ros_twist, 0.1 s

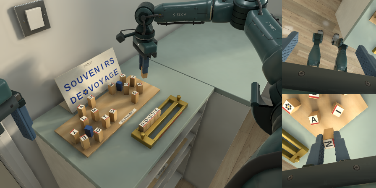R 464 -464 104, -1 1 -100, 72 -70 -2, 19. L 471 94 283, 0 0 -100, 0 -100 0, 110. Base. Camera 226 162 558, 27 -70 -66, -92 -39 3

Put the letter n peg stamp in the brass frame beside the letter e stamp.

right_twist: {linear: {x: -0.060, y: 0.057, z: 0.010}, angular: {x: 0.04, y: -0.03, z: 1.86}}
right_gripper: {position: 0.015}
left_twist: {linear: {x: 0.000, y: 0.000, z: 0.000}, angular: {x: 0.00, y: 0.00, z: 0.00}}
left_gripper: {position: 0.110}
cmd_vel: {linear: {x: 0.000, y: 0.000}, angular: {z: 0.00}}
